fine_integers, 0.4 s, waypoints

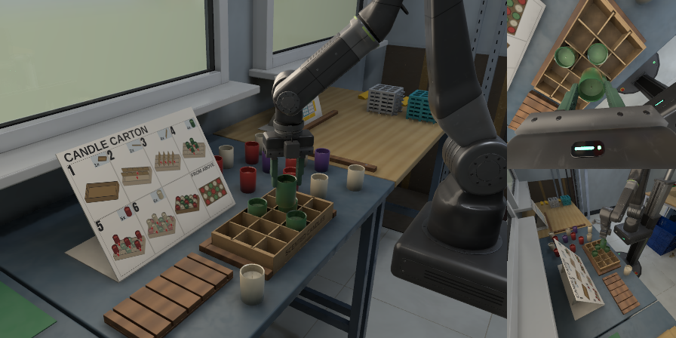R 442 129 153, 1 -1 -100, -70 -72 0, 49. Base. Camera -53 966 625, 53 -74 -41, -81 -58 1
44195,12905,15270,29032,-11806,140,4852,0,0,0

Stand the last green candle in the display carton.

46108,19554,14874,29091,-11828,99,4096,-6,-13,-3
